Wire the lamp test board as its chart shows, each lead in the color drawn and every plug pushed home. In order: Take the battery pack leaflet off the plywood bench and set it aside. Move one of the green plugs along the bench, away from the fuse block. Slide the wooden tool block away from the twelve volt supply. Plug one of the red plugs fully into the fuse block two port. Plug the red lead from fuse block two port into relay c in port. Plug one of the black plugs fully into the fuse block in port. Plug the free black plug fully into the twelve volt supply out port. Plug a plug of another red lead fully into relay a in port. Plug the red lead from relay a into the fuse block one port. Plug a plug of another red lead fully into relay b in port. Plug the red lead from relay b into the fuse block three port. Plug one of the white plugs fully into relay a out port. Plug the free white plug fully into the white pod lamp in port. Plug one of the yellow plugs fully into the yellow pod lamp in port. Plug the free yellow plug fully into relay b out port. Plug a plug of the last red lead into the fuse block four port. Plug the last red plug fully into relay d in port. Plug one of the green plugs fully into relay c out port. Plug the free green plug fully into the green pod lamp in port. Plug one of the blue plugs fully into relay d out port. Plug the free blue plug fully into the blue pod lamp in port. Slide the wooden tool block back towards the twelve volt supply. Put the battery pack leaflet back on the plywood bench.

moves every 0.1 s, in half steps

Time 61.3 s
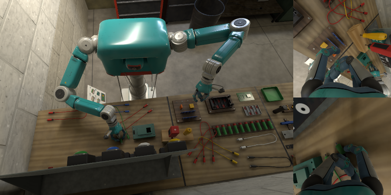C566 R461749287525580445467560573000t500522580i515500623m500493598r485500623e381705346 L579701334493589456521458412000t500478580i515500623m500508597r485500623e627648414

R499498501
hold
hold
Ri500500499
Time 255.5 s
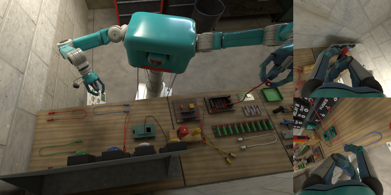C566 R437689340535579450479559578000t500522580i515500623m500493598r485500623e380685416 L591596304437532429479405476000t500478580i512500623m500508598r490500622e653629385

L478500537503490497500
L474500536503490497500
L468500533504488499500
L458500532504488499500
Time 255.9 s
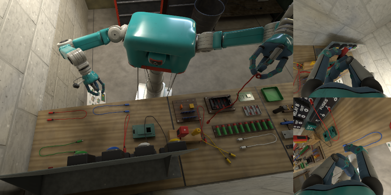C566 R437689340535579450479559578000t500522580i515500623m500493598r485500623e380685416 L585597311444535425480406472000t500478580i512500623m500508598r490500622e653628387

L449502532504488499500
L441504535506486497500
L437504536506484497500
L431504539506482497500
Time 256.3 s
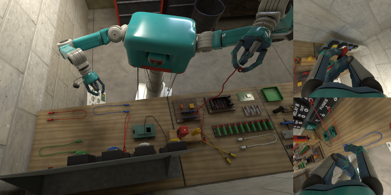C566 R437689340535579450479559578000t500522580i515500623m500492598r485500623e380685416 L575598317451538421481407467000t500478580i512500623m500508598r490500622e649622386

L426504539506482497500e455456484
L420506533506482497500e445454477
L415508526506484497500
L413512521506484497500
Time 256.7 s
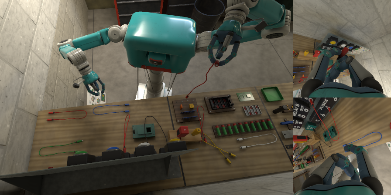C566 R437689340535579450479559578000t500522580i515500623m500493598r485500623e380685416 L559599325463542417484409461000t500478580i512500623m500508598r490500622e637612382

L414516517506486497500
L424526512503488500500
L434534508500492500500
L442536508500494500500
